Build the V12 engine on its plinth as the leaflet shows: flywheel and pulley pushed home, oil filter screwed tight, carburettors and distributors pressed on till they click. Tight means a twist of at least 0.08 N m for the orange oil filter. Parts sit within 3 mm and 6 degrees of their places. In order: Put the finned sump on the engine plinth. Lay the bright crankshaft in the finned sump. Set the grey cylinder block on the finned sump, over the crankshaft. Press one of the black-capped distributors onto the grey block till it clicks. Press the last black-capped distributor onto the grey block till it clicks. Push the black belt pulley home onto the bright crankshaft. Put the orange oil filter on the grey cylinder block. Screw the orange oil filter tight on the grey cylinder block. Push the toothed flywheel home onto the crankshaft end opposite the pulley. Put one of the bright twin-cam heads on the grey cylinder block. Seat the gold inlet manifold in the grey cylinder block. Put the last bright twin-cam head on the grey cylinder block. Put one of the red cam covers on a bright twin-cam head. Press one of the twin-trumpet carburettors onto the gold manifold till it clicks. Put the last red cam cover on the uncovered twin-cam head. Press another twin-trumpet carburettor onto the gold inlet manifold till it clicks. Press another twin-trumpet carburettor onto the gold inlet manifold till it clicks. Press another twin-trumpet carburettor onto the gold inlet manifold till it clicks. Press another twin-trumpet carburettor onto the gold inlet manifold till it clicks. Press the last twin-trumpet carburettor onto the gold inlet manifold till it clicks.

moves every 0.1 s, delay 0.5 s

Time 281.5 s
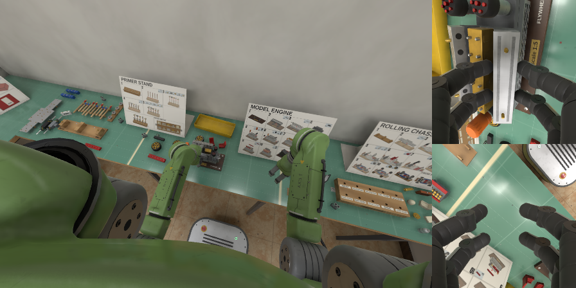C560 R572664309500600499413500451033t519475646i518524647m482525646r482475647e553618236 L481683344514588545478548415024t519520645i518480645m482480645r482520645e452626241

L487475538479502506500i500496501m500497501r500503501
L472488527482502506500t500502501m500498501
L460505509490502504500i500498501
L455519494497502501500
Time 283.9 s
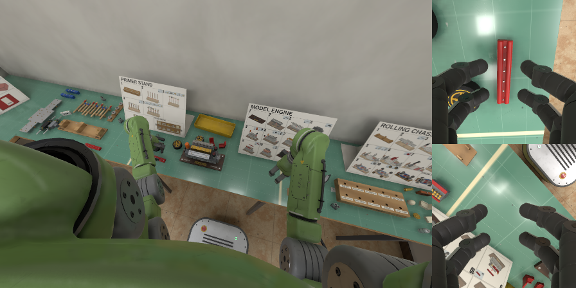C560 R572664309500600499413500451033t519475646i518524647m482525646r482475647e553618236 L420696352500600499466499406034t519525647i518475647m482475647r482525646e448626280

L496515500
L499513499
L500508499
L500502499
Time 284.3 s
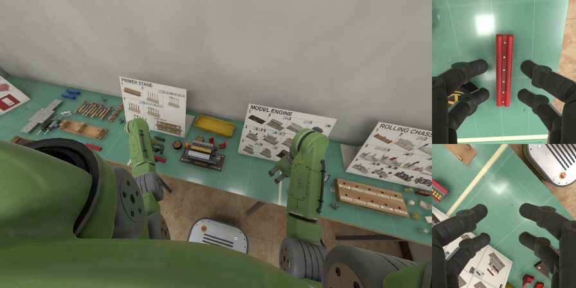C560 R571665309500600500413500451033t519475646i518524647m482525646r482475647e553619236 L417702353501600499465499406034t519525647i518475647m482475647r482525646e446626283

Lm500499500
hold
hold
Lm500498501
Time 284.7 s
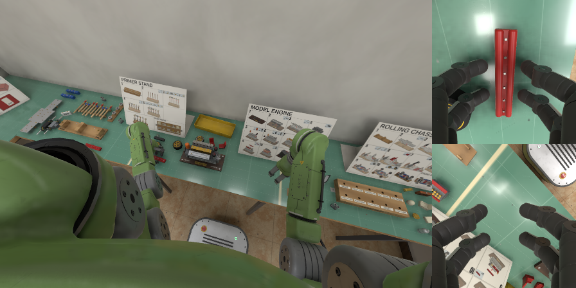C560 R572665309500600500413500451033t519475646i518524647m482525646r482475647e553619236 L416709353501600499465499406034t519525647i518475647m482476646r482525646e445628285

Lt500497500i500503500m500501501r500498500
L500500499t500491500i500508500m500507500r500492500
Lt500498500i500502500m500502500r500498500
Lt500496498i500506498m500508498r500493498
Lt500496498i500507498m500508498r500493498
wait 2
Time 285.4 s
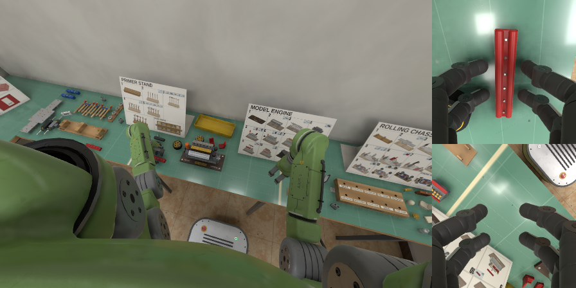C560 R571665309500600499413500451033t519475646i518524647m482525646r482475647e553619236 L416709353500600499465500406032t519523647i518476647m482476647r482524646e445628285

hold
hold
hold
L501496499
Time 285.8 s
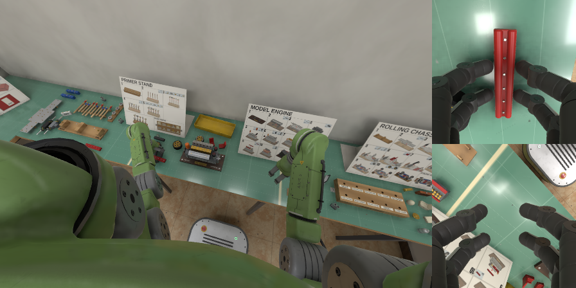C560 R572665309500600499413500451033t519475646i518524647m482525646r482475647e553619236 L416709353500600499465499406020t519518645i518482645m482482645r482517645e445628285

L501484499
L504471501
L515464506497500501500
L526463511493499502500
L533463515491499503500
L537464516491499503500
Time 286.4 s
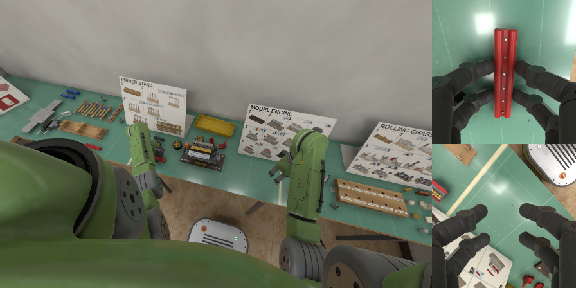C560 R572665309500600499413500451033t519475646i518524647m482525646r482475647e553619236 L416708353500600499465499406019t519518646i518483646m482482646r482517646e445628284

L539464517491498503500
L539464516490498502500
L539465515490499502500
L541468514491499502500e515474533
